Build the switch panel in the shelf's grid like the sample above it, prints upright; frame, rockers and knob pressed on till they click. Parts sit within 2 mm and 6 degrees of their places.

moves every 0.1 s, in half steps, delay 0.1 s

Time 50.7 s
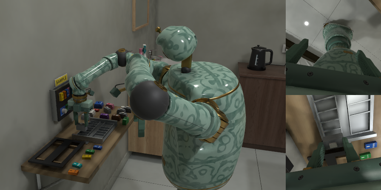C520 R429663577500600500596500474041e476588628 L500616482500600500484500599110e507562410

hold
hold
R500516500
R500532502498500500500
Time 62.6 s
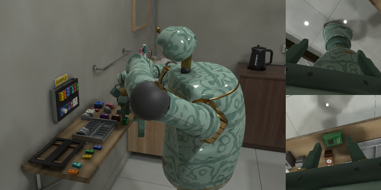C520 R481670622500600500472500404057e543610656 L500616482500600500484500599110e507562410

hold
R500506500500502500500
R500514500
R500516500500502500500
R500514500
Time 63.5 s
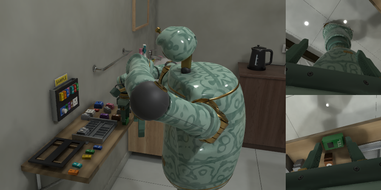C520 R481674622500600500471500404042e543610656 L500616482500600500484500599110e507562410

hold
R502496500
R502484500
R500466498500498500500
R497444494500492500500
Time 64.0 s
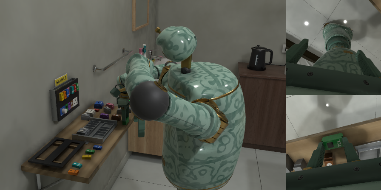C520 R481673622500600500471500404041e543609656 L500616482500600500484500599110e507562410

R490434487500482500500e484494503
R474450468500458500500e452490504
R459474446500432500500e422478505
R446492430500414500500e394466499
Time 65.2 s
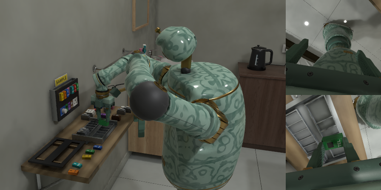C520 R454661587501600501592500462041e494593645 L499616482500600500484500599110e507562410

R497514492500490502500
R500510500
hold
hold
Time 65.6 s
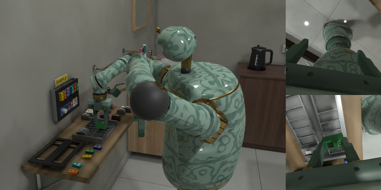C520 R452663585500600501597500474041e491594643 L500616482500600500484500599110e507562410

hold
R500514500
R500530498498502498500
R500536498
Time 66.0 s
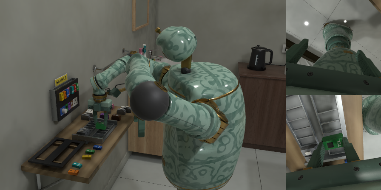C520 R452665585500600501596500474041e491594643 L500616482500600500484500599110e507562410

R500532500
R500526500
R500518500
R502508500
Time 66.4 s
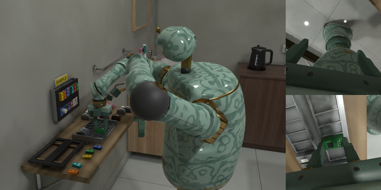C520 R452672585501600500596499473041e490597642 L500616482500600500484500599110e507562410

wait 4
R500502502
hold
hold
hold
R502502502500500500510
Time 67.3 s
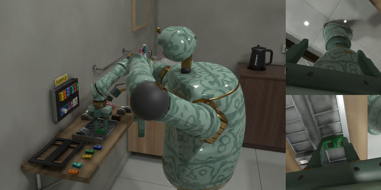C520 R452672585501600500596499473041e490597642 L500616482500600500484500599110e507562410

hold
hold
R500500500
R500492500
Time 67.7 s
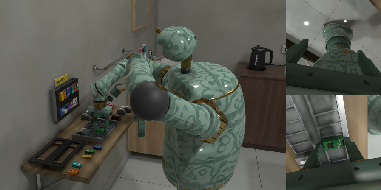C520 R452672585500600500596499473051e490598643 L500616482500600500484500599110e507562410

R500478500
R502468510
R500468526500500500503
R499476557
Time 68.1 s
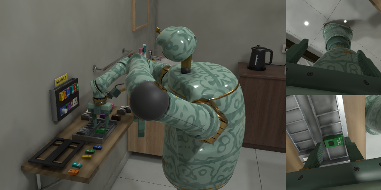C520 R452668586501600500596499473051e491596643 L500616482500600500484500599110e507562410

R499490589
R498498610
R499500620500498500500
R498500624502498502504
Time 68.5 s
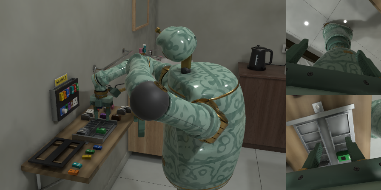C520 R451666606501600499596499473054e503598650 L500616482500600500484500599110e507562410

R498500622
R498504608
R498512585
R499518555
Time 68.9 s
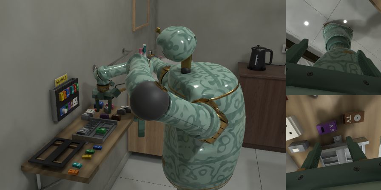C520 R451667630501600500596499474058e516601655 L500616482500600501484500599110e507562410

R498518525
R499514506
R500508500
hold
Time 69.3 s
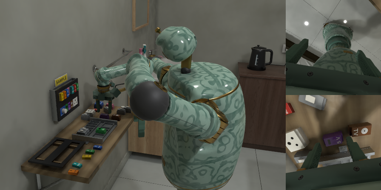C520 R450670635501600501596500474058e517601655 L500616482500600500484500599110e507562410

hold
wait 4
R500498498
hold
hold
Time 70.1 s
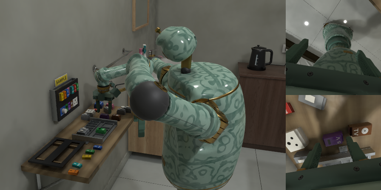C520 R450670635500600501596500474058e517601655 L500616482500600500484500599110e507562410

hold
R502506500
R502514500500502500500
R500518502
R500516502
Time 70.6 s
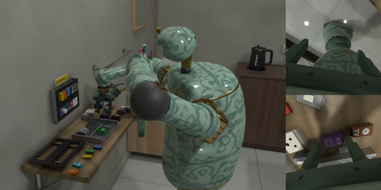C520 R450672635501600501596500473058e517601655 L500616482500600500484500599110e507562410

R502510500
R502506500500502502472
R500502500
R500500500500500500500
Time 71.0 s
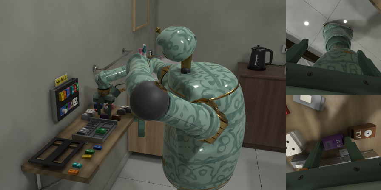C520 R450674635500600501596500472041e517602655 L500616482500600500484500599110e507562410

hold
R500496500
R502484500
R502466498
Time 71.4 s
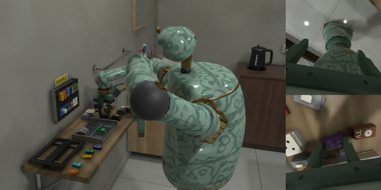C520 R450674635500600501596500472041e517602655 L500616482500600500484500599110e507562410

R501444492
R503432481
R506448450
R507474418
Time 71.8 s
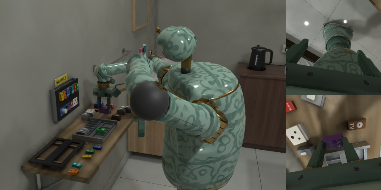C520 R451662632500600501596501472041e518601655 L500616482500600500484500599110e507562410

R508490391500498498500
R508496377e443482485
R510500375e434476479
R509500383498498500500
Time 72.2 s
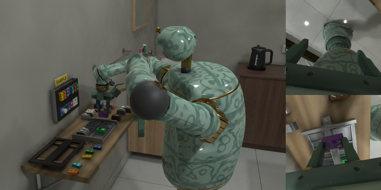C520 R452660609500600501596500473041e510599653 L499616482500600500484500599110e507562410

R507502410
R504502439
R503508469
R502514489
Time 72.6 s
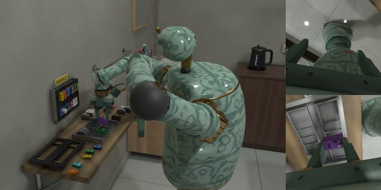C520 R454661592500600500597500474041e498595648 L500616482500600500484500599110e507562410

R502512498
hold
hold
hold
R498514502
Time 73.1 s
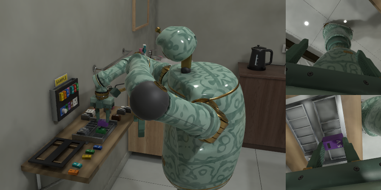C520 R454663591500600500597500474041e497596647 L500616482500600500484500599110e507562410

R498530502498500498500
R500536502
R500532500
R500526500
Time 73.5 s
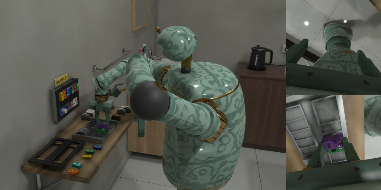C520 R453668591501600499597499474041e497597647 L500616482500600500484500599110e507562410

R500518500
R500510500
hold
hold
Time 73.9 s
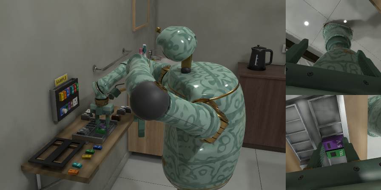C520 R454672591501600499597499474041e496599646 L500616482500600500484500599110e507562410

R500500500500500502510
hold
hold
hold
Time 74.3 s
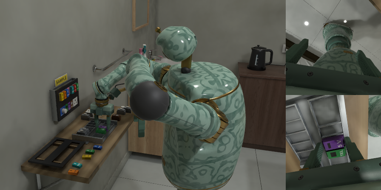C520 R453672591500600499597500474051e496599646 L500616482500600500484500599110e507562410

R502496502
R502482502
R501468506
R496466525504498499500
R490474550508496499503
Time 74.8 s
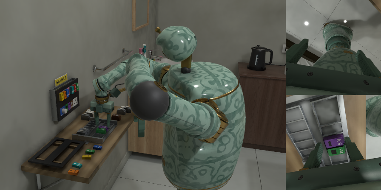C520 R453668592500600499597500474051e497598647 L500616482500600500484500599110e507562410

R484486588512496498500
R479494617518494497500
R475498632520494497500
R474500636520494497500
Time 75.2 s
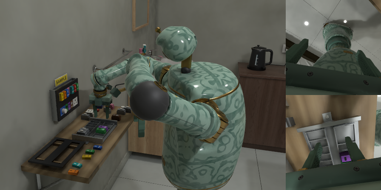C520 R449665612502600509597501478054e503598650 L500616482500600500484500599110e507562410

R474500638522494496500
R476498638522492498503
R474498638522492498500
R474498638522494496500e496494501
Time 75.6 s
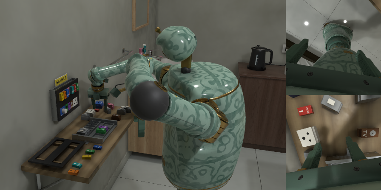C520 R444665641503597523598501483057e508600652 L500616482500600500484500599110e507562410

R474498636522494496500
R473496632522494498500
R478498613520494497500
R484500588516496497500
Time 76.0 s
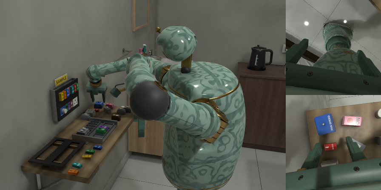C520 R438665669505593537599500487057e506599652 L500616482500600500484500599110e507562410

R490506550510496500500
R495512521
R497510505
hold
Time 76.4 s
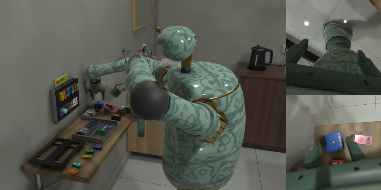C520 R436667678505591542599500489057e503600650 L500616482500600500484500599110e507562410

hold
hold
R502508502
R503518504
R500524502
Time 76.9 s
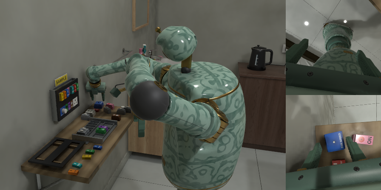C520 R436668678505590543599500489057e503600650 L500616482500600500484500599110e507562410

R500524500
R500516500
R502508500500500500473
hold
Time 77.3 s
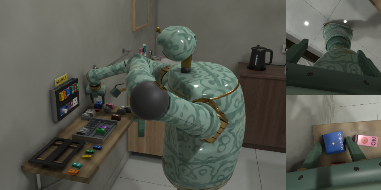C520 R436673679505590543599500489057e502601650 L500616482500600500484500599110e507562410

hold
hold
R500498500
R500484500
R502464498
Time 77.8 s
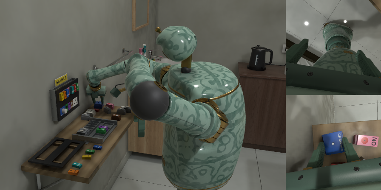C520 R436673679505590543599500489041e502601650 L500616482500600500484500599110e507562410

R505440491
R504430477
R507448444500502498500
R511476409500504498500
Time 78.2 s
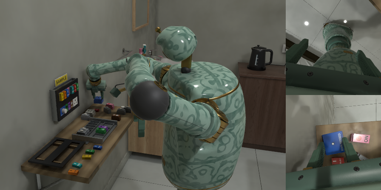C520 R437662677504590543599500489041e505599651 L500616482500600500484500599110e507562410

R513492382502506498500e496490499
R515498372500506498500e478486491
R517500368500506498500
R518502365498506498500
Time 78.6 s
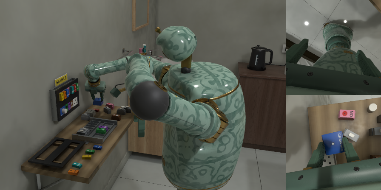C520 R439659654506590543599500486041e504597651 L500616482500600500484500599110e507562410

R516502364498506498500
R516500364500506498500
R516500366500508498500
R518500365e431472449
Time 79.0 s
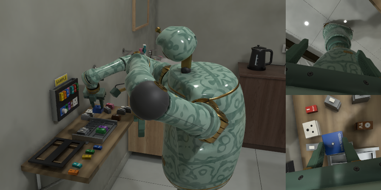C520 R443659626508590543598500482041e494594645 L500616482500600500484500599110e507562410

R518500363498506500500e427468437
R518500363500508500500
R517500368500508498500
R516500374498506498500
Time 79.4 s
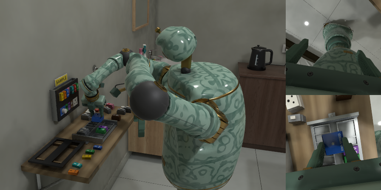C520 R446659598509590542597501478041e479588632 L500616482500600500484500599110e507562410

R514502400498504500500
R511504429498504500500
R506512463
R502516488
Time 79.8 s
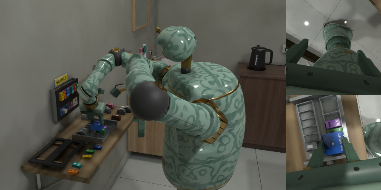C520 R449660577511590542597500474041e469585617 L500616482500600500484500599110e507562410

R502512498500500500500
hold
hold
hold
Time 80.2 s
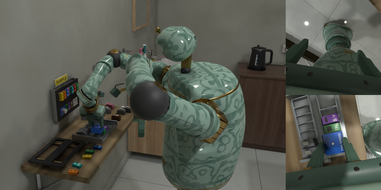C520 R449662575511590541597500474041e468586615 L500616482500600500484500599110e507562410

hold
hold
R502498502
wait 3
R498516500498500498500
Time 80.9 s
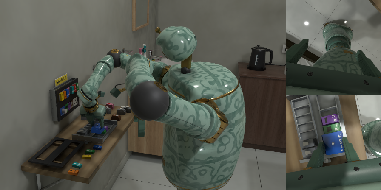C520 R449662575511590541597500474041e468586615 L500616482500600500484500599110e507562410

R498530500
R498536500
R500532500
R502526500
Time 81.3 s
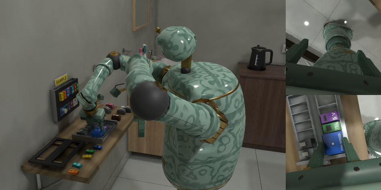C520 R449667576512591540597499474041e467590615 L500616482500600500484500599110e507562410

R500518502
R500510500
hold
hold
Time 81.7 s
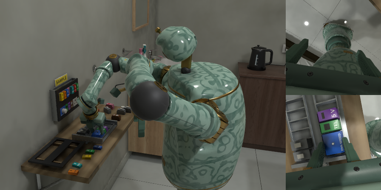C520 R449671576512591540597499474041e467592615 L500616482500600500484500599110e507562410

hold
R500500500
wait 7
R500500500500500500510
hold
hold
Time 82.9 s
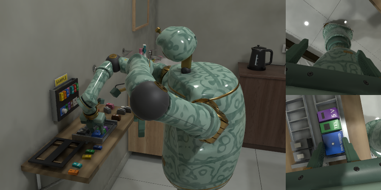C520 R449671576512591540597499474050e467592615 L500616482500600500484500599110e507562410

hold
R502494500
R500480502
R501470508498500500500
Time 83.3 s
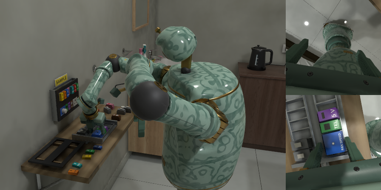C520 R449670576512591540597499474051e467592615 L500616482500600500484500599110e507562410

R508470525496500501500
R516476550492500501503
R528488583488500504500
R534496606485500505504
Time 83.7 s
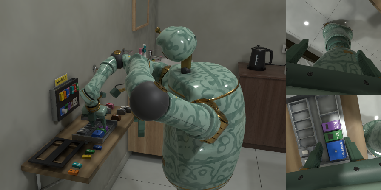C520 R451665583511593536597499474054e471589622 L500616482500600501484499599110e507562410

R540500619483500505500
R541502623483500505500
R540502621483500505500
R538500621483500505500
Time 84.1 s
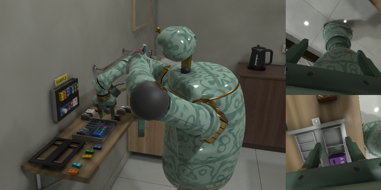C520 R459665608507597524597499474055e496595646 L500616482500600501484499599110e507562409

R539500623483500505500
R539500623483500507503
R539502623483500507500e623540508
R538502617485500505500e599542498
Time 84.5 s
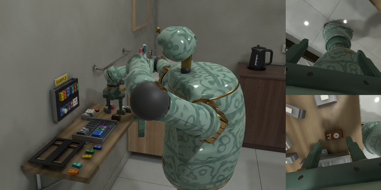C520 R467665634503599510597500474058e527604657 L500616482500600501484500599110e507562409

R533504600487500504500
R523506575490500504500
R511512543
R505516517500500500500
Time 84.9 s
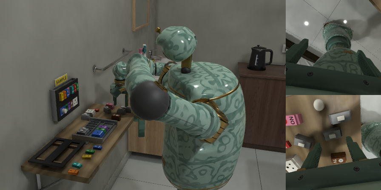C520 R473666653500600501597500474058e544610656 L500616482500600500484500599110e507562410

R501512504500500500500
hold
hold
hold
hold
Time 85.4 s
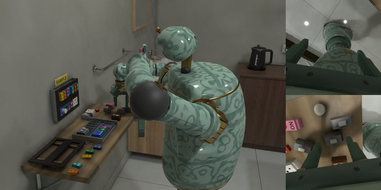C520 R473668654501600501597500474058e544611656 L500616482500600500484500599110e507562410

R500508498
R500518498502498500500
R500524498
R500522498
